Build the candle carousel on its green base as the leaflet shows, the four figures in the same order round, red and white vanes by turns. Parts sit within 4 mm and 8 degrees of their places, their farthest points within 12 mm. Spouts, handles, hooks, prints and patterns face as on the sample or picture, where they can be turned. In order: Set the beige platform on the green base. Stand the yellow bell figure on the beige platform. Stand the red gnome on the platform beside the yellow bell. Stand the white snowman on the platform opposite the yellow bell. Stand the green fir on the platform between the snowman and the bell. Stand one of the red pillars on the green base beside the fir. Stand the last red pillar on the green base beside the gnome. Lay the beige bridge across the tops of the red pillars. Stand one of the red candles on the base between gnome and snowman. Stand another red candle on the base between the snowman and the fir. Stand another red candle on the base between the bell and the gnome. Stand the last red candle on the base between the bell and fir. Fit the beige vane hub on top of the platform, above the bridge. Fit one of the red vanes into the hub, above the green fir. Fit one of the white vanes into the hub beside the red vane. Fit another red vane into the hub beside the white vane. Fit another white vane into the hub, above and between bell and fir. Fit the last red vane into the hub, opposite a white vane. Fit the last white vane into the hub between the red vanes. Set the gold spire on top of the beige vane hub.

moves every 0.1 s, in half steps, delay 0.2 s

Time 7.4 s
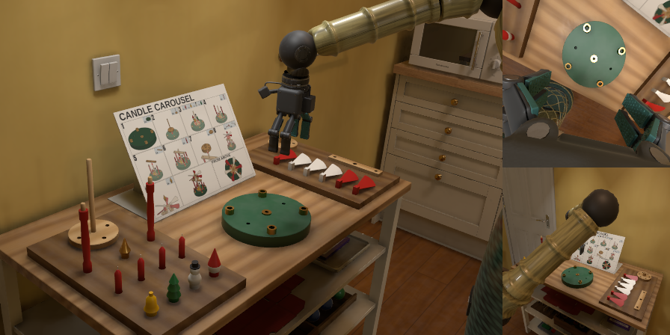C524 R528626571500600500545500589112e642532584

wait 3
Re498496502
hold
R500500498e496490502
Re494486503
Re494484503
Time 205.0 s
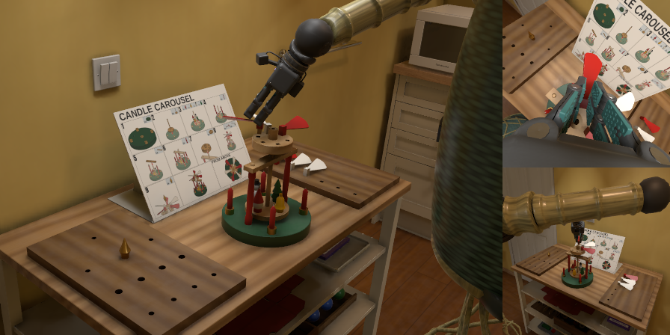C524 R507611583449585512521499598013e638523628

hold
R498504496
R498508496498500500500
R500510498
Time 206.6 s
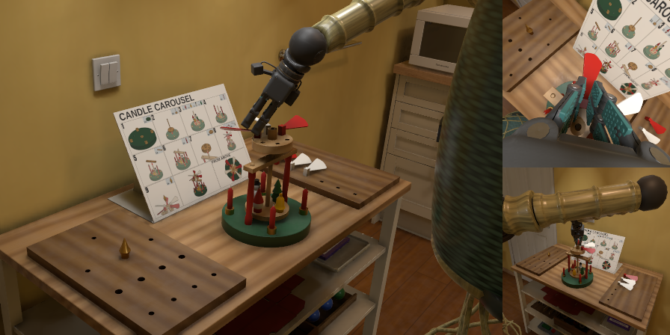C524 R506618583452587511521499598013e633522628

R502494498501492508500
R502492498501494508500
hold
R500496496
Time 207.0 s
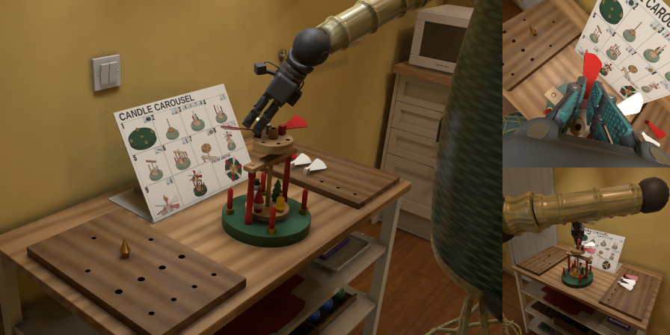C524 R507617583448585509517500599013e636523628

hold
R500498498
hold
R502498500500500500510
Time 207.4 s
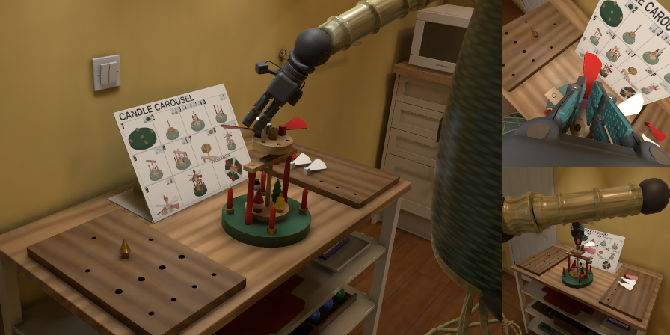C524 R507617582447585509516500599013e637524628

R500498498500500500507
hold
hold
hold
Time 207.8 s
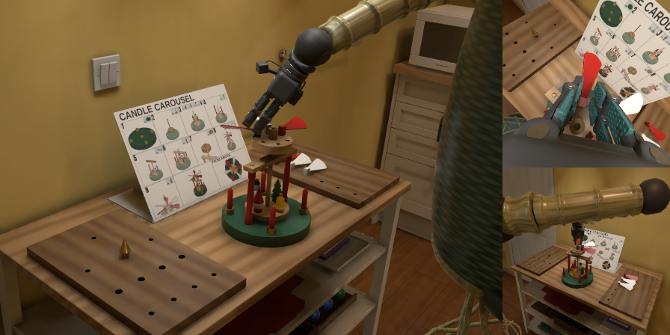C524 R507616583447584509516500599020e637524628

hold
R500484500
R500468502500502500500
R506468521500514498500
R513476547502528498500e524508500
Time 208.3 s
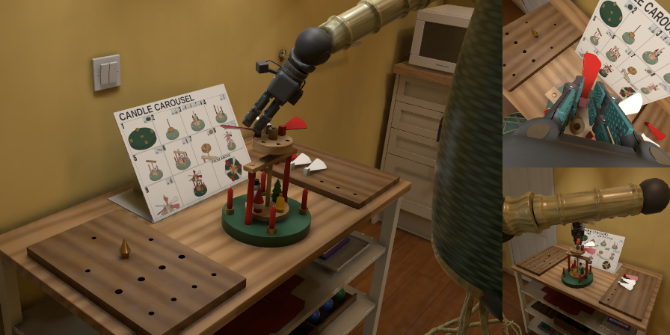C524 R507615583447584509516500599020e638523628

R516488563500536500500
R519500570500538500500
R519508570500538498500
R519510568500538498500
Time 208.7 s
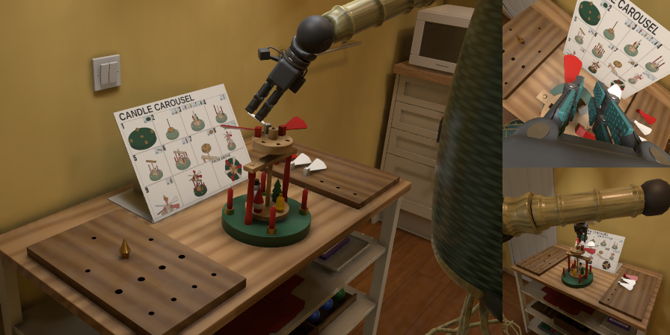C524 R510610591450585518534500594020e643525628

R521510568502538500500
R525510568502538500500
R529512567500536498500
R533512565500536498500
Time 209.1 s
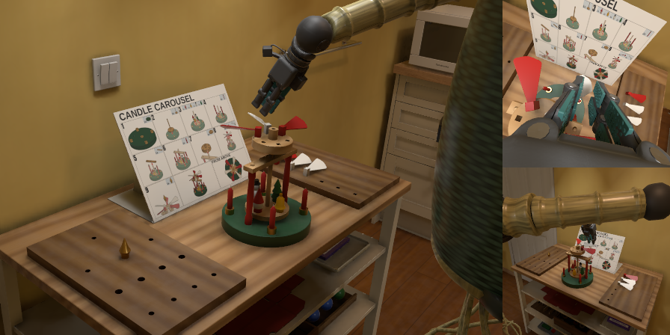C524 R514612607458585531559500581020e647527628

R534512561500538500500e520518500
R538512558500538500500
R544512558500538498500
R546510554500538498500
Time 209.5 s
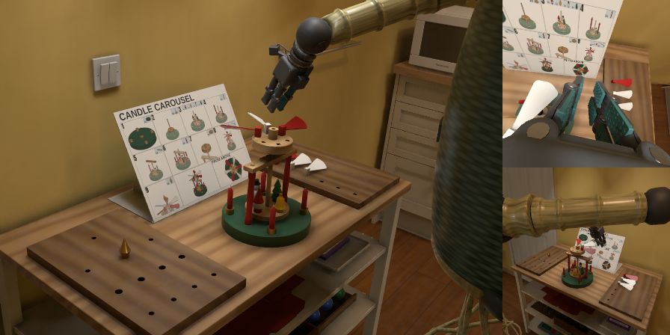C524 R522615623469586541581501558020e652531627

R549510551502538500500
R553512549502536500500
R553516545500536498500
R550524541500538498500
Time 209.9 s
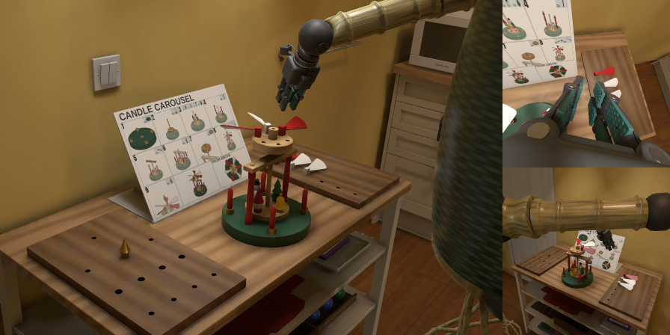C524 R532618634481586548593501536020e656533627

R546536537500538500500
R541548532500538500500
R535556527500538500500
R526560519500536500500
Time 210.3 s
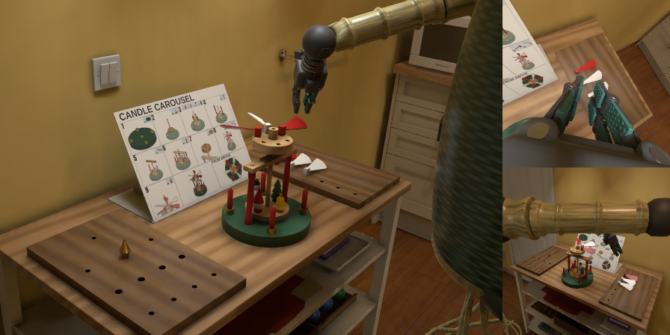C524 R543623644495586550600501509020e659536626

R522564514500536498500e457500508
R517568510500538498500
R513570509500538500500
R509568507500536502500
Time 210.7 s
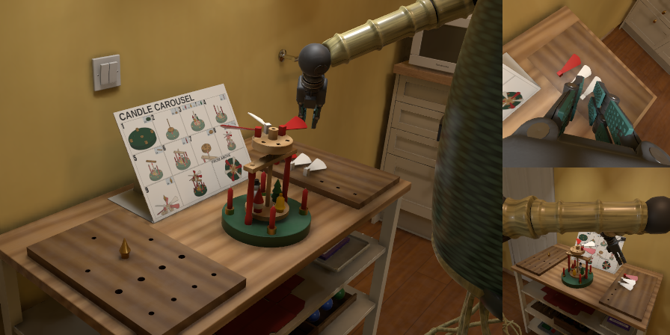C524 R549637649509586549598501481020e652535628

R508570503498536500500
R506568499498536500500
R504560498500532500500
R502550498500526502500
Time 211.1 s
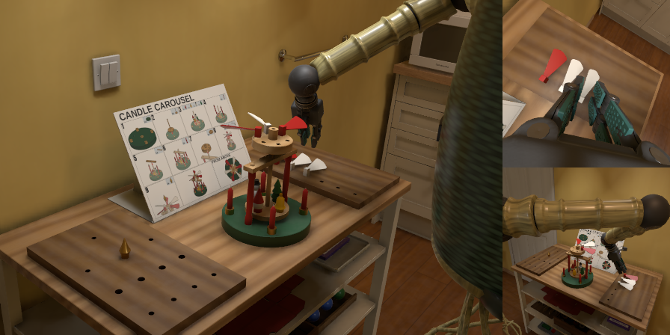C524 R552653651523587544589500454020e639536629

R500534496500516502500
R500520498500506500500
R500508498498502500500
hold
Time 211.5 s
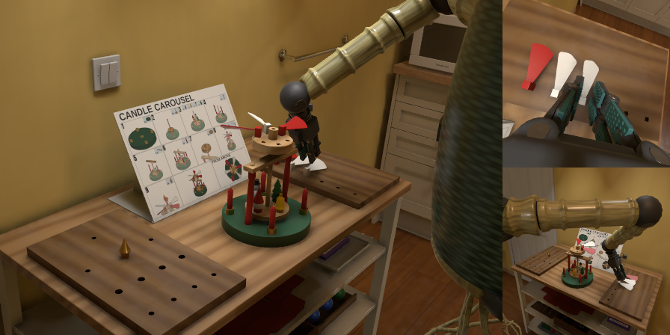C524 R552664651531587539578501437020e628538630

hold
hold
R502508500502500500508
R504516502
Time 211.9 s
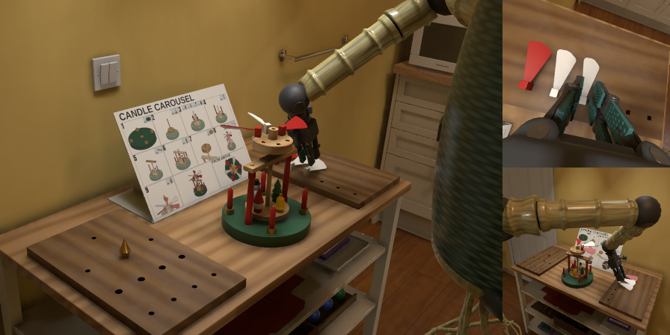C524 R552665651531587538577500436020e627539630

R504522502500500498500
R500526498e486514499
R500522498
R500514500
